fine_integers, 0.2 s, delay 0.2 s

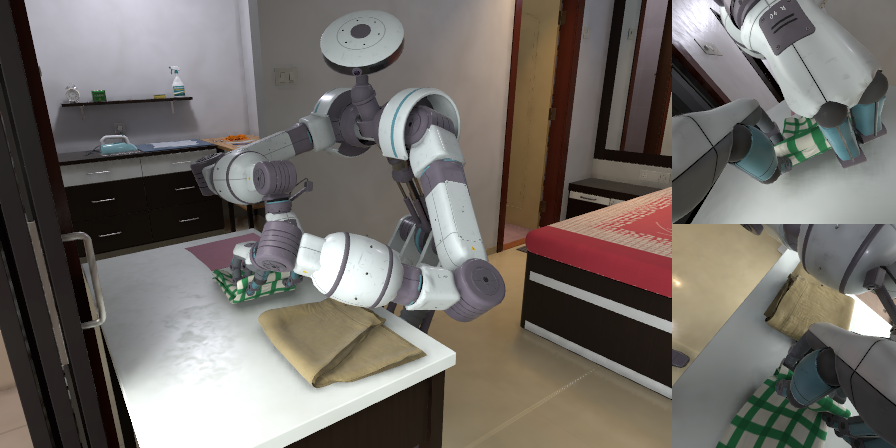R 513 192 917, 2 -38 -92, 5 92 -38, 1, tips 22 51 151, 30 72 153, 7 72 153. L 622 188 914, 5 -38 -92, -8 92 -38, 0, tips 21 -49 152, 28 -69 154, 6 -70 154. Base. Camera 998 1179 1394, -51 -80 -30, -84 55 -3
51317,19194,91715,686,30488,-6041,72,2247,5062,15114,2953,7189,15347,653,7160,15318,62249,18825,91433,-1309,30494,-6093,0,2127,-4929,15192,2787,-6939,15407,611,-6998,15365,0,0,0

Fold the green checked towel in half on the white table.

51315,20657,90092,693,30402,-6398,0,2545,7831,13819,2911,5285,14574,621,6394,14968,62322,20343,89834,-1316,30419,-6483,0,2554,-7965,13825,2876,-4817,14491,676,-5966,14887,15,19,0
